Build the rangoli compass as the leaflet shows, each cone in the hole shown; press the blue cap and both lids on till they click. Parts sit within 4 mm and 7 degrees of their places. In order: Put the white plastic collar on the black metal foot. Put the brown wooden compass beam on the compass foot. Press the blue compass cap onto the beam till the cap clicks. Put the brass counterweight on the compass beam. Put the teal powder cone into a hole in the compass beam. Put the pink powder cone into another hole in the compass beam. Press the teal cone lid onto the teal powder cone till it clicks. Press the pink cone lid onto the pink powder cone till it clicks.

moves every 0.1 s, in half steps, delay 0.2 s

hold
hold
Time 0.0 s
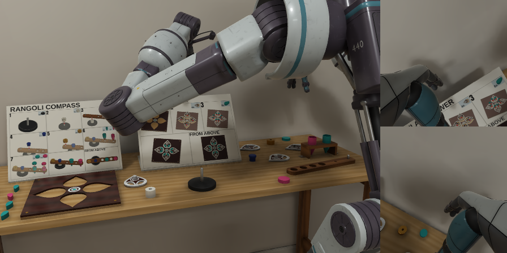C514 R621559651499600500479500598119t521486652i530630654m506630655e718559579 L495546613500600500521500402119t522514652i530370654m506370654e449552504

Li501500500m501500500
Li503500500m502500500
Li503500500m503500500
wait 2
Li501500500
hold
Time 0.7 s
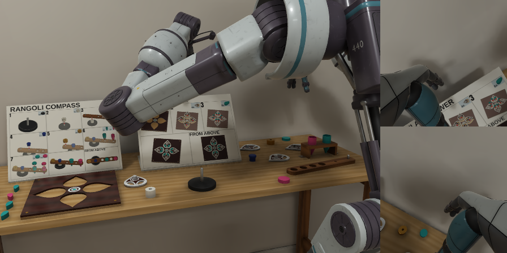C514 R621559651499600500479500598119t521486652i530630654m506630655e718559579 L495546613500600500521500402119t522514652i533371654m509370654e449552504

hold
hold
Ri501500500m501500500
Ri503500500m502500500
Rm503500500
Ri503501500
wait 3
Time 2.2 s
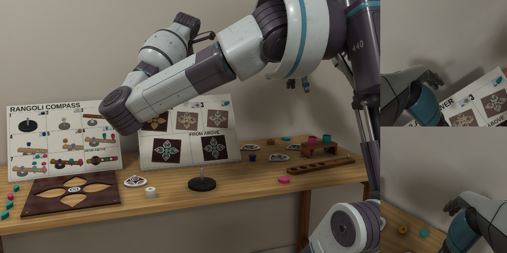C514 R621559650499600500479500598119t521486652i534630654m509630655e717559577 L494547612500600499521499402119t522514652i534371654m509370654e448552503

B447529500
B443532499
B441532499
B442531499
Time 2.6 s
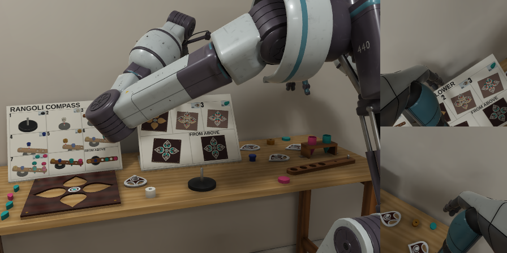C514 R615559631499600500479500598119t521486652i534630654m509630655e712559559 L488546592500600499521500402119t522514652i534371654m509370654e443552484

B446529500
B453526500
B461521500
B472515500
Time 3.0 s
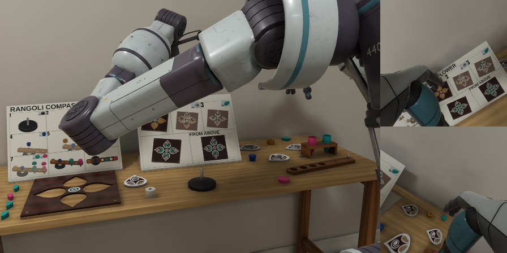C514 R608558605499600500479500598119t521486652i534630654m509630655e704559533 L481546566500600500521500402119t522514652i534371654m509370654e435552459

B484509500
hold
hold
hold
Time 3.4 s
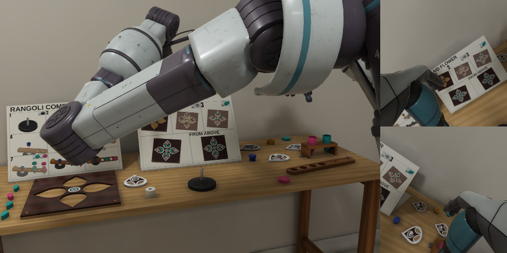C514 R603558590500600501479499598119t521486652i534630654m509630655e700559519 L477546552500600500521500402119t521514652i534371654m509370654e431552445

hold
hold
hold
hold
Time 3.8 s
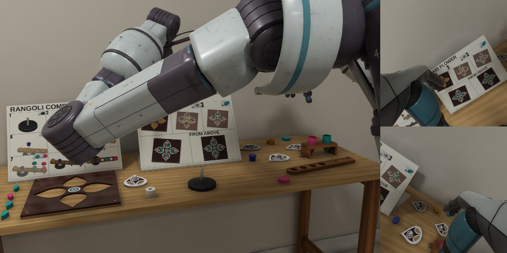C514 R604559592499600500479500598119t521486652i534630654m509630655e700559519 L477546554500600499521499402119t522514652i534371654m509370654e431552445

hold
hold
hold
R503472505t500501501i500498501m500499500 L490492476500492500500t500499500i500504501m500501500
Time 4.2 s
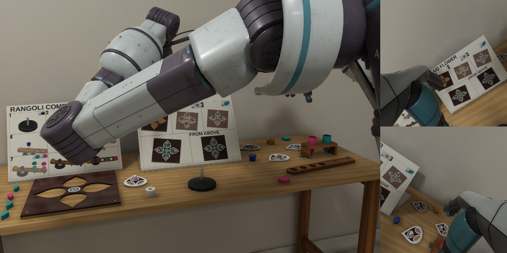C514 R603559591499600500479500598119t521486652i534630654m509630655e700559519 L477546553500600500521500402119t521514652i534371654m509370654e431552445

R508448514t500504501i500495501m500495500 L481492453500482500500t500496501i500508501m500505500
R520438537t500508501i500492501m500492500 L472524440500474500500t500493501i500510501m500508500
R534452559t500510501i500491500m500490500 L474568438500470500500t500490501i500510500m500510500
R544472579t500511500i500495498m500489500 L474596443500470500500t500489501i500510500m500511500
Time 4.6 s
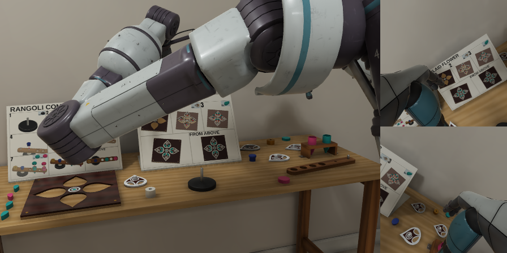C514 R604554593499600500479500598119t521488652i534627655m509629654e699557521 L475545549500600500527500404119t522512652i534375655m509371654e429551441

R548490586t500510500i500497498m500489500 L478602448500470500500t500489500i500510500m500511500
R548506586t500510500i500496499m500489500 L480604451498470501500t500489500i500511500m500511500
R546514580t500510500i500493500m500489500 L481602453498470501500t500489500i500511500m500511500
R535526561t500511500i500490500m500489500 L481602453500470500500t500489500i500511500m500511500
